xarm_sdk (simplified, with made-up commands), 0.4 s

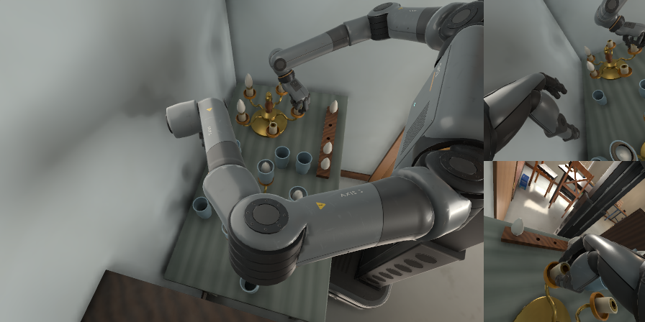R 468 -271 136, 0 -1 -100, -94 33 0, 23, tips 16 26 123, 25 66 125, 6 65 124, -13 42 57. L 630 136 364, 0 0 -100, -62 78 0, 76, tips 16 0 124, 28 -93 125, 6 -93 125, -13 -40 67. Base. Camera 252 500 1018, 30 -42 -86, -89 -46 -8
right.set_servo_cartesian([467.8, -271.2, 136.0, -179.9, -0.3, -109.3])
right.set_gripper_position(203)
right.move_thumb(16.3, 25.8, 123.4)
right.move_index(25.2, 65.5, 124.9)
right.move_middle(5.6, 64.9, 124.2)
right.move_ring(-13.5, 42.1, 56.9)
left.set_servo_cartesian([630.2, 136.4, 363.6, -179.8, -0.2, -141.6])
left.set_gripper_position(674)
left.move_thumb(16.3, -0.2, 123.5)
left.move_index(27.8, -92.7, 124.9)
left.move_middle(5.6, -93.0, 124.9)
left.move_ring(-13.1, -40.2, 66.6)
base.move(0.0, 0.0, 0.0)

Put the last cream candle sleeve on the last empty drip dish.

right.set_servo_cartesian([467.8, -271.1, 139.0, -179.8, -0.3, -109.3])
right.set_gripper_position(79)
right.move_thumb(17.3, 29.8, 122.4)
right.move_index(25.2, 63.5, 123.9)
right.move_middle(5.6, 63.0, 123.2)
right.move_ring(-13.5, 43.1, 56.9)
left.set_servo_cartesian([630.1, 136.5, 363.6, -179.8, -0.2, -141.6])
left.set_gripper_position(672)
left.move_thumb(16.5, -0.3, 123.5)
left.move_index(27.8, -92.4, 124.8)
left.move_middle(5.6, -92.5, 124.9)
left.move_ring(-13.3, -39.9, 66.2)
base.move(-0.2, 0.0, 0.0)
